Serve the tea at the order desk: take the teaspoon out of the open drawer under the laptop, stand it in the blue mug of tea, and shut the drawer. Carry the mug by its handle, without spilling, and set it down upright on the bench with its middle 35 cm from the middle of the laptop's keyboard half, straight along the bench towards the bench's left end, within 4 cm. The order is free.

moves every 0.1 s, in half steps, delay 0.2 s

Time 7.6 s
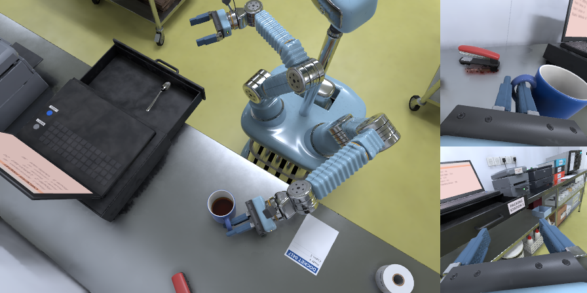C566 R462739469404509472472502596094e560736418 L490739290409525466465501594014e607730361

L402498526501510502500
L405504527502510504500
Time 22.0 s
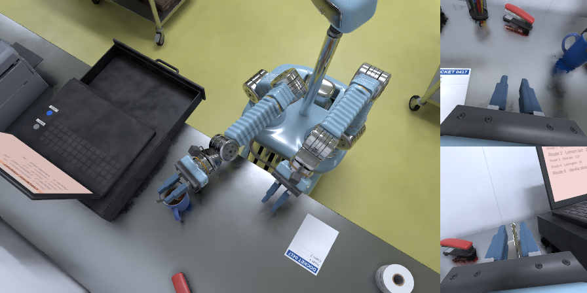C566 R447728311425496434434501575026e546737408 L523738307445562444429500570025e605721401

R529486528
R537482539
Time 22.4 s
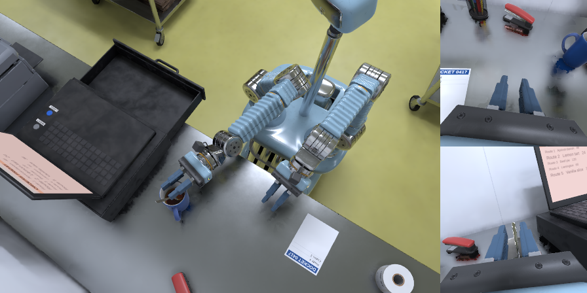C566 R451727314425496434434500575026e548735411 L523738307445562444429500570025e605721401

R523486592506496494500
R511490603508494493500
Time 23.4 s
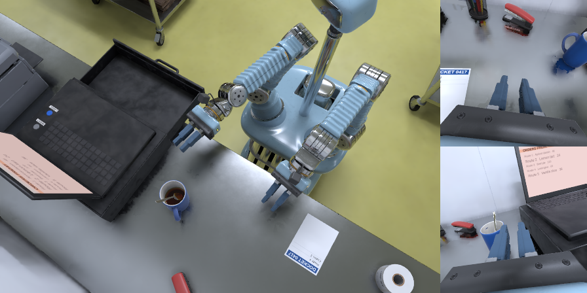C566 R457724348430509429429500570012e555726445 L523738307445562444429500570025e605721400

R512496619516496487500
R514498618516498487500
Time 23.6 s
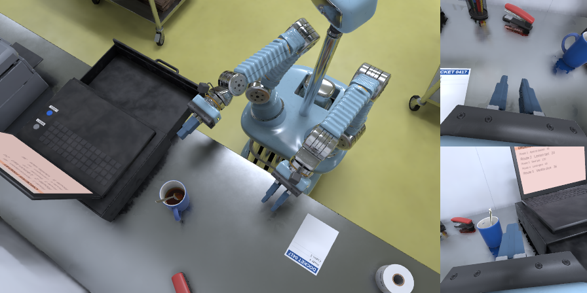C566 R458724359432514428427500569000e558726451 L523738307445562444429500570025e605721400

R518500620516498484500
R519502622516498484500e535520522
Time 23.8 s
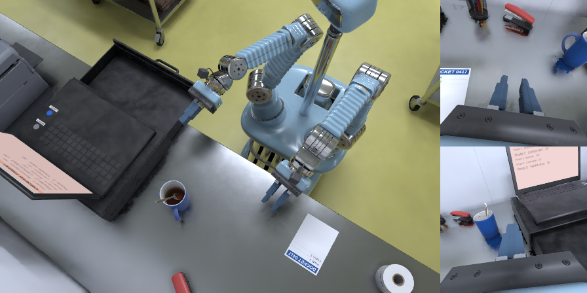C566 R459723371434521428427499568000e561727457 L523738307445562444428500570025e605721401

R520504619516498484500e531518515
R520506619518500483500e524514514
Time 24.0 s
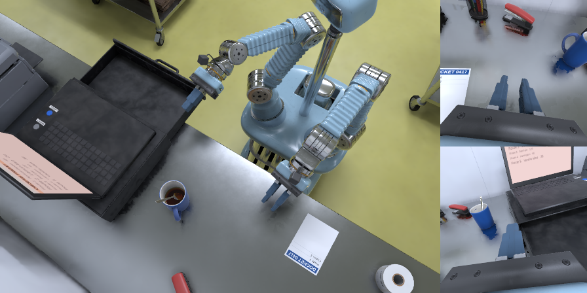C566 R461724383435528429426500567000e565729461 L523738307445562444429500570025e605721400

R518512620520502482500
R515522619520502482500
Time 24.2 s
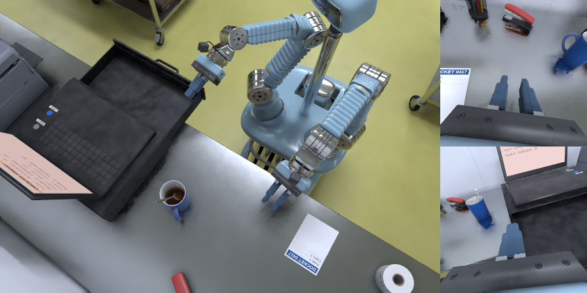C566 R463725394438535430425500567000e568731463 L523738307445562444429500570025e605721400

R510532615520502482500
R502546608520504482500
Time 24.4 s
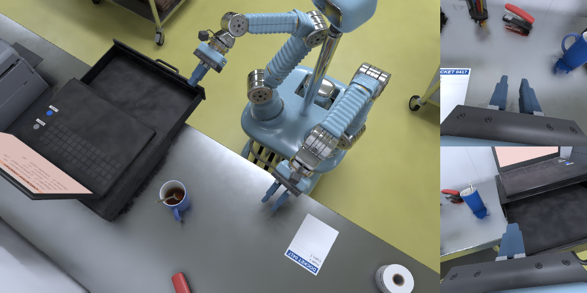C566 R464726406439544433426500567000e570732465 L523738307445562444429500570025e605721400

R493558595520506482500
R485566572516506484500
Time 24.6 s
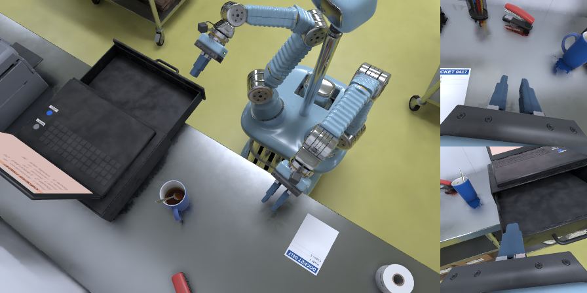C566 R465730418442551437426500568000e571733467 L523738307445562444429500570025e605721400

R481564549514506488500
R481554528510506492500
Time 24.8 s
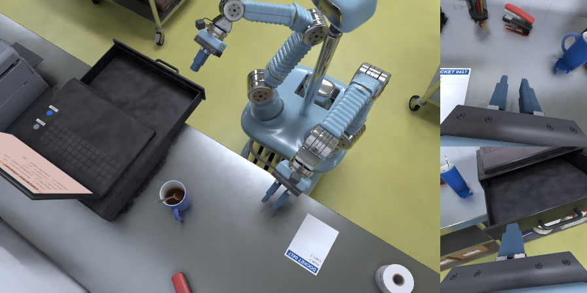C566 R464736426444558441428500569000e571733468 L523738307445562444429500570025e605721400

R485536515506504494500
R492518507
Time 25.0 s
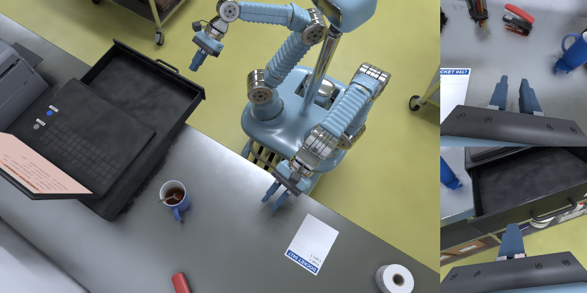C566 R462743431445563445429500571000e570733468 L523738307445562444429500570025e605721400

hold
hold
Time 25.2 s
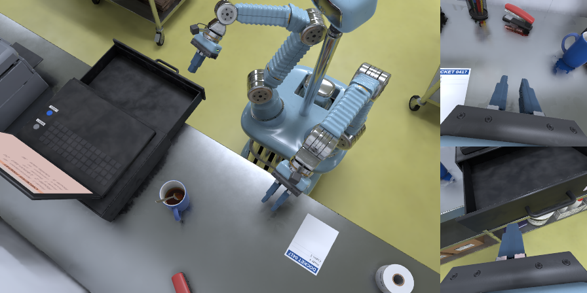C566 R461747432445564446430500571000e569732467 L523738307445562444429500570025e605721400

hold
hold
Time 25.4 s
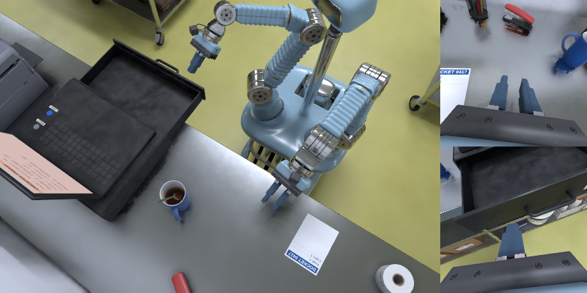C566 R460747432445565447430500571000e569732467 L523738307445562444429500570025e605721400

R502496499
hold
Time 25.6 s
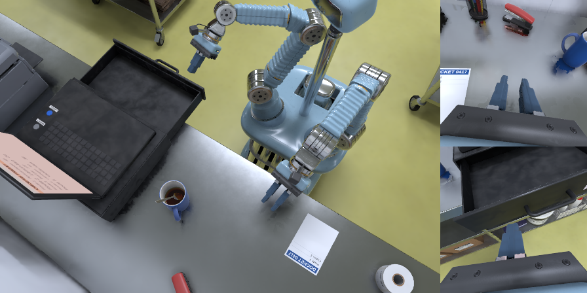C566 R460747432445565447430500571000e569732467 L523738307445562444429500570025e605721400

R502498499
R502498499
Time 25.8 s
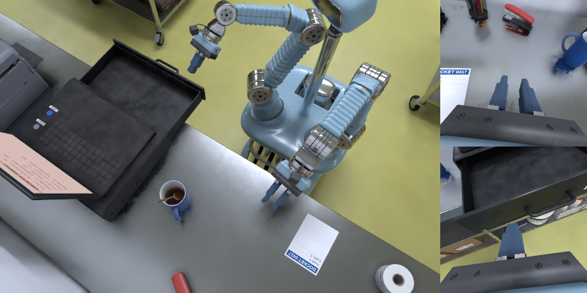C566 R460747431445565447430500571000e569732467 L523738307445562444429500570025e605721400

hold
hold
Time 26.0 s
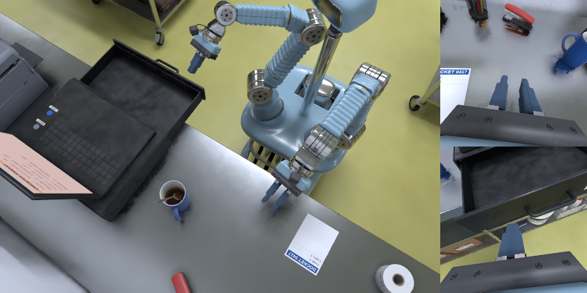C566 R461747431445565447430500572000e569732467 L523738307445562444429500570025e605721400

hold
R498496496
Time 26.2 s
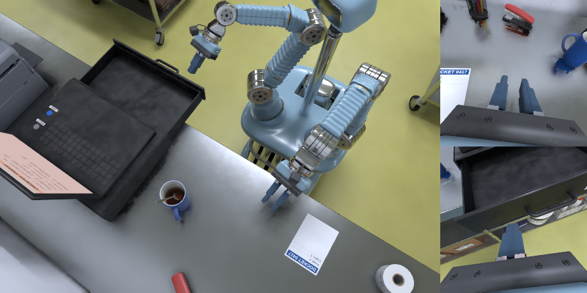C566 R461747431445565447430500571000e569732467 L523738307445562444429500570025e605721400

R495496491
R489498483
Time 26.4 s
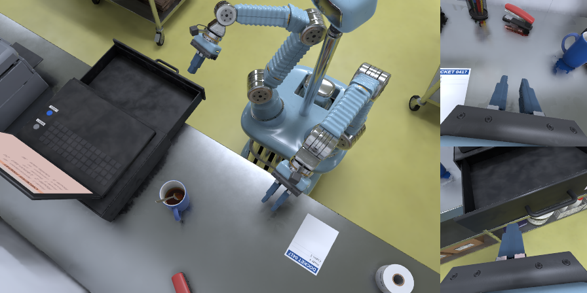C566 R461747431445565447430500571000e569732467 L523738307445562444429500570025e605721400

R484498475
R475498463
